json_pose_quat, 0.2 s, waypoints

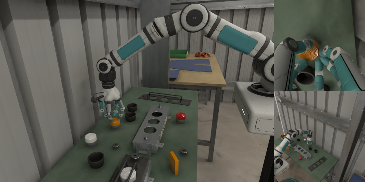R 720 85 56, -2 2 -100, 32 -95 -2, 23, tips 0 -34 149, 12 -4 147, 6 8 147, -8 11 147, -35 -6 148. Base. Camera 338 824 490, 29 -89 -35, -95 -30 -4
{"arm": {"position": [0.720, 0.085, 0.056], "rotation": [0.011, -0.987, -0.161, 0.006], "gripper": 0.023, "thumb": [0.000, -0.034, 0.149], "index": [0.012, -0.004, 0.147], "middle": [0.006, 0.008, 0.147], "ring": [-0.008, 0.011, 0.147], "little": [-0.035, -0.006, 0.148]}, "base": [0.000, 0.000, 0.000]}

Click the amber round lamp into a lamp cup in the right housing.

{"arm": {"position": [0.720, 0.081, 0.043], "rotation": [0.000, -0.987, -0.161, 0.000], "gripper": 0.006, "thumb": [0.000, -0.022, 0.146], "index": [0.006, -0.001, 0.146], "middle": [0.002, 0.002, 0.148], "ring": [-0.004, 0.007, 0.147], "little": [-0.026, -0.008, 0.147]}}
